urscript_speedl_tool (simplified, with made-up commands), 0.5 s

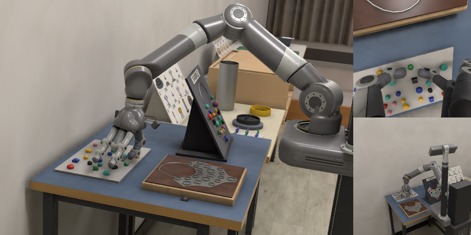R -116 653 1646, -7 99 -12, -52 -14 -85, 25, tips 0 -25 158, 30 123 159, 0 23 160, -30 124 158. Camera 1525, 2 29 96, 100 -8 0

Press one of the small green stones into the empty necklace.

speedl(in_tool([0.000, -0.004, 0.033, 0.00, 0.00, 0.00]), a=5)
rq_move(213)
set_thumb([0.000, 0.000, 0.000])
set_index([0.000, 0.000, 0.000])
set_middle([0.000, 0.000, 0.000])
set_ring([0.000, 0.000, 0.000])
